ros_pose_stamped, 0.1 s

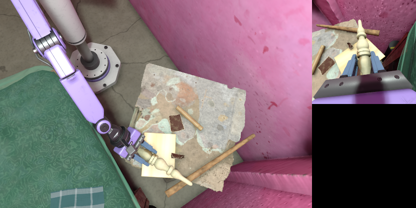R 553 533 762, 26 72 -64, 94 -34 0, 39. Camera 591 559 1639, -25 -4 -97, -21 98 1
pose: {position: {x: 0.5529, y: 0.5335, z: 0.7619}, orientation: {x: -0.743, y: -0.519, z: -0.346, w: 0.244}}
gripper: {position: 0.0394}

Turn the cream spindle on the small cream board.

pose: {position: {x: 0.5529, y: 0.5335, z: 0.7519}, orientation: {x: -0.743, y: -0.518, z: -0.346, w: 0.244}}
gripper: {position: 0.0000}
